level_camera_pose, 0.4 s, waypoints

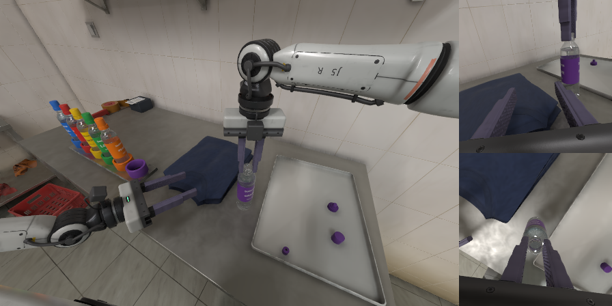R 52 308 305, 0 100 0, 100 0 0, 26. L -131 378 300, 80 16 58, 58 0 -81, 70. Base. Head 14 40. Camera 504, 0 64 76, 100 0 0
R513577326500600500600500500026 L467594325580516558558500419070 B500500500 E500500

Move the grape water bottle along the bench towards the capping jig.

R513577326500600500600500499021 L507598324592517536537500407070 E501500
